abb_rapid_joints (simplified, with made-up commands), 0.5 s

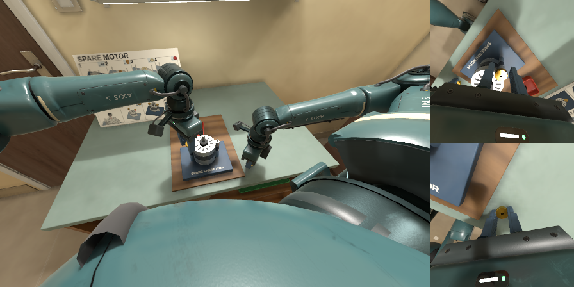R joints 90 79 -116 135 -110 72 -148, 290 -299 18, 1 -1 -100, 46 -89 2, 23. L joints 97 -5 -98 82 -82 84 11, 397 -104 122, -1 2 -100, 96 26 0, 33. Torso joints 378. Base. Head -29 50. Camera 96 -36 481, 56 -32 -76, -49 -87 0
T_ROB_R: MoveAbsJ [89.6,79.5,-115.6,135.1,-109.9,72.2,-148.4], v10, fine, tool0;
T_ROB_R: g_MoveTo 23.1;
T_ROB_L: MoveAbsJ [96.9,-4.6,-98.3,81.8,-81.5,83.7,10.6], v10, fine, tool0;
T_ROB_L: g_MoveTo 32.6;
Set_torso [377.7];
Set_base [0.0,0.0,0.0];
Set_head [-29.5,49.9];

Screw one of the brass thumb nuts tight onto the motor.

T_ROB_R: MoveAbsJ [89.6,79.3,-115.6,134.9,-109.8,72.1,-148.6], v10, fine, tool0;
T_ROB_R: g_MoveTo 0.0;
T_ROB_L: MoveAbsJ [100.4,-5.7,-102.0,81.2,-77.7,79.3,79.7], v30, fine, tool0;
T_ROB_L: g_MoveTo 32.2;
Set_base [-0.1,-0.3,-0.1];
Set_head [-29.4,49.8];
